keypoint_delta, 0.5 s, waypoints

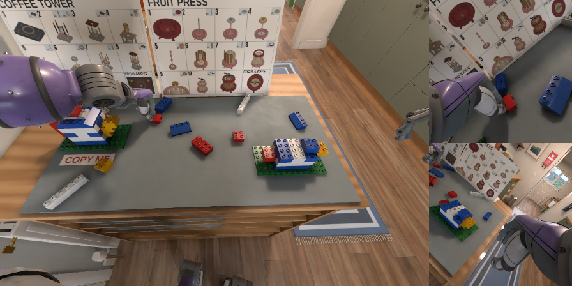R 406 274 185, 0 100 0, -23 0 97, 40, tips 15 19 124, 23 74 125, 6 75 125, -10 40 66. L -214 411 396, 0 100 0, -11 0 -99, 0, tips 15 -41 124, 17 -53 126, 7 -44 68, -10 -42 60. Base. Head 15 55. Camera 435, 0 82 57, 100 0 0

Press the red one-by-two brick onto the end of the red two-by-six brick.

R500500500501500496499500504t500500500i500500500m500500500r500500500 L516501498t501493497i501507497m500500501r500500499 B500500500
